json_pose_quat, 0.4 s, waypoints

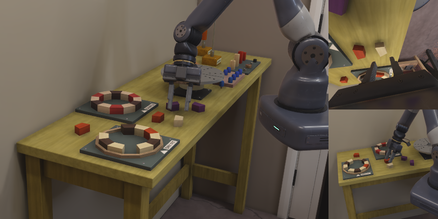R 453 -19 62, 19 43 -88, -92 39 -1, 40. Base. Camera 807 1270 552, -22 -91 -35, -97 22 5
{"arm": {"position": [0.453, -0.019, 0.062], "rotation": [0.206, -0.538, 0.807, 0.132], "gripper": 0.040}, "base": [0.000, 0.000, 0.000]}

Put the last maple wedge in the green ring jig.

{"arm": {"position": [0.443, -0.032, 0.053], "rotation": [0.202, -0.559, 0.792, 0.137]}}
